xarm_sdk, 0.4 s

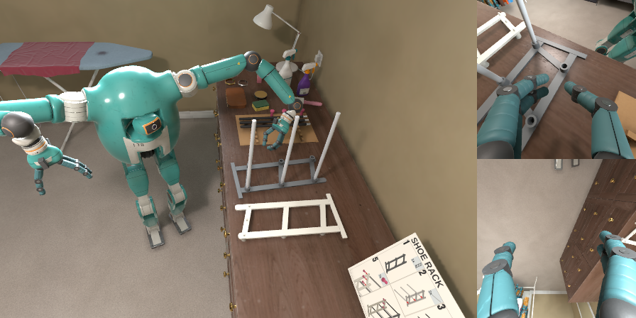R 395 -313 350, 11 13 -98, 2 99 14, 126, tips 0 -75 146, 12 74 147, -12 74 147. L 332 532 119, 20 -71 -67, -98 -19 -9, 24, tips 0 21 145, 12 -20 147, -12 -20 147. Base. Camera 1172 -114 1105, -60 35 -72, 46 89 4
right.set_servo_cartesian([395.2, -312.9, 350.4, 172.1, 6.0, 177.9])
right.set_gripper_position(850)
right.move_thumb(0.0, -74.9, 145.6)
right.move_index(11.5, 73.7, 146.7)
right.move_middle(-11.5, 73.7, 146.7)
left.set_servo_cartesian([332.2, 532.1, 119.3, -172.2, -47.3, -84.9])
left.set_gripper_position(159)
left.move_thumb(0.0, 20.9, 145.4)
left.move_index(11.5, -19.7, 146.9)
left.move_middle(-11.5, -19.9, 146.5)
base.move(0.0, 0.0, 0.0)

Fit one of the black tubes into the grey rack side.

right.move_index(11.5, 73.6, 146.8)
right.move_middle(-11.5, 73.6, 146.8)
left.set_servo_cartesian([287.5, 589.8, 113.4, -178.6, -33.5, -90.4])
left.set_gripper_position(161)
left.move_thumb(0.0, 21.2, 145.5)
left.move_index(11.5, -19.2, 146.8)
left.move_middle(-11.5, -20.0, 146.4)
